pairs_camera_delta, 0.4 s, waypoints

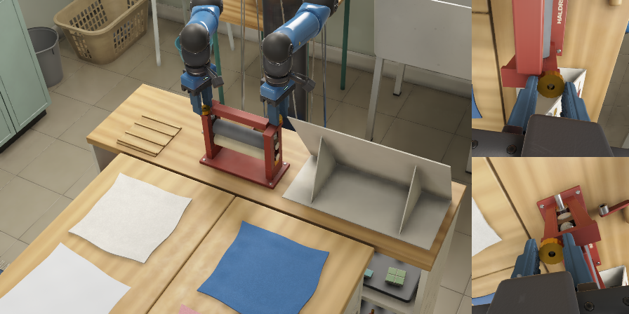R -93 -143 1816, 6 72 69, 65 -55 52, 31. L 115 -111 1759, 6 72 69, 60 -58 55, 31. Base. Camera 1342, -7 -72 -69

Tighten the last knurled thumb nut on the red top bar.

R: position x=+1 y=-1 z=-2 grip=+15 | L: position x=+0 y=+0 z=-1 rotation rx=-0.3 ry=-0.2 rz=+0.2 grip=+15 | base forward=+0 left=+0 turn_left=+0.0
